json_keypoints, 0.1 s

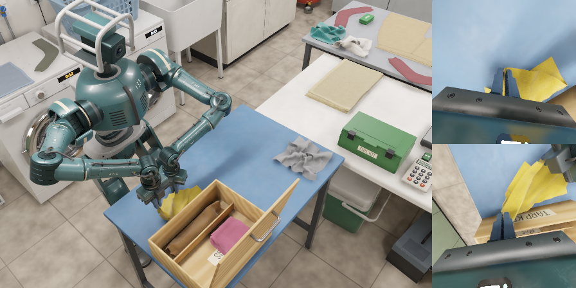R 420 -163 951, 0 1 -100, 1 100 1, 3. L 335 -13 814, 0 -1 -100, 89 45 0, 7. Base. Camera 1146 -596 2084, -48 50 -72, 75 66 -4
{"right": {"points": [419.9, -164.0, 1070.8, 420.3, -174.7, 950.8, 420.7, -152.1, 950.9]}, "left": {"points": [335.0, -11.8, 933.6, 346.8, -6.7, 813.5, 323.0, -18.8, 813.6]}, "base": [0.0, 0.0, 0.000]}

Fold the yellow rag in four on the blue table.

{"right": {"points": [420.5, -164.0, 1070.5, 420.8, -176.3, 950.4, 421.1, -150.6, 950.6]}, "left": {"points": [337.7, -10.7, 930.5, 347.9, -5.4, 810.4, 325.6, -16.7, 810.7]}}
